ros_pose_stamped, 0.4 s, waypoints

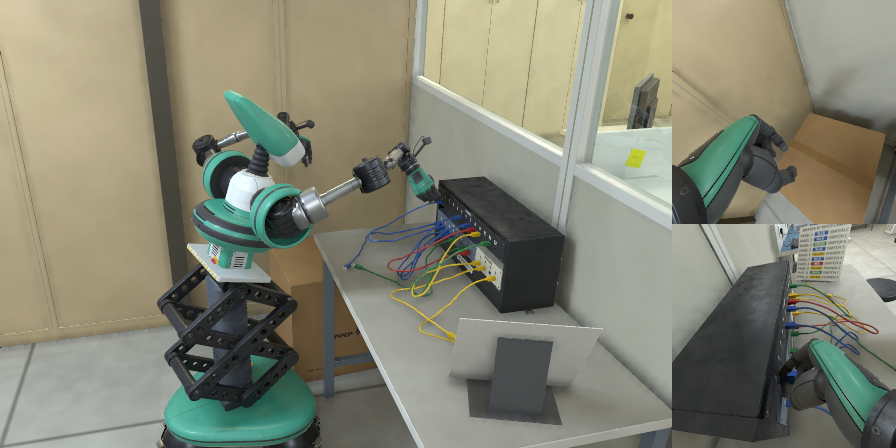R 701 -229 959, 67 -23 -71, -47 -87 -16, 0, tips 5 43 121, 16 63 126, 7 45 63, -10 43 56, -22 42 51. L 486 345 964, 15 -17 -97, -76 -65 0, 14, tips 15 -27 124, 15 -68 126, 6 -43 74, -10 -40 66, -21 -39 59. Base. Camera -693 -1769 1776, 48 77 -41, 85 -53 0
right_pose: {position: {x: 0.7013, y: -0.2288, z: 0.9587}, orientation: {x: 0.889, y: -0.257, z: 0.379, w: 0.018}}
right_gripper: {position: 0.0000}
right_thumb: {thumb_x: 0.0051, thumb_y: 0.0429, thumb_z: 0.1206}
right_index: {index_x: 0.0161, index_y: 0.0628, index_z: 0.1257}
right_middle: {middle_x: 0.0069, middle_y: 0.0447, middle_z: 0.0626}
right_ring: {ring_x: -0.0098, ring_y: 0.0431, ring_z: 0.0555}
right_little: {little_x: -0.0218, little_y: 0.0415, little_z: 0.0511}
left_pose: {position: {x: 0.4861, y: 0.3454, z: 0.9642}, orientation: {x: 0.902, y: -0.418, z: 0.102, w: 0.047}}
left_gripper: {position: 0.0138}
left_thumb: {thumb_x: 0.0151, thumb_y: -0.0266, thumb_z: 0.1240}
left_index: {index_x: 0.0151, index_y: -0.0676, index_z: 0.1256}
left_middle: {middle_x: 0.0065, middle_y: -0.0431, middle_z: 0.0743}
left_ring: {ring_x: -0.0101, ring_y: -0.0399, ring_z: 0.0658}
left_little: {little_x: -0.0215, little_y: -0.0385, little_z: 0.0594}
base: {forward: 0.0000, left: 0.0000, turn_left: 0.000}

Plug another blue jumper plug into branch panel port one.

right_pose: {position: {x: 0.7181, y: -0.2299, z: 0.9550}, orientation: {x: 0.884, y: -0.263, z: 0.387, w: 0.007}}
right_thumb: {thumb_x: 0.0179, thumb_y: 0.0669, thumb_z: 0.1093}
right_index: {index_x: 0.0210, index_y: 0.0296, index_z: 0.1101}
right_middle: {middle_x: 0.0068, middle_y: 0.0445, middle_z: 0.0627}
right_ring: {ring_x: -0.0100, ring_y: 0.0426, ring_z: 0.0556}
right_little: {little_x: -0.0213, little_y: 0.0413, little_z: 0.0513}
left_pose: {position: {x: 0.4899, y: 0.3451, z: 0.9624}, orientation: {x: 0.902, y: -0.418, z: 0.101, w: 0.048}}
left_gripper: {position: 0.0132}
left_thumb: {thumb_x: 0.0152, thumb_y: -0.0264, thumb_z: 0.1241}
left_index: {index_x: 0.0149, index_y: -0.0677, index_z: 0.1254}
left_middle: {middle_x: 0.0064, middle_y: -0.0432, middle_z: 0.0745}
left_ring: {ring_x: -0.0101, ring_y: -0.0399, ring_z: 0.0655}
left_little: {little_x: -0.0212, little_y: -0.0385, little_z: 0.0594}
base: {forward: 0.0003, left: 0.0002, turn_left: 0.000}
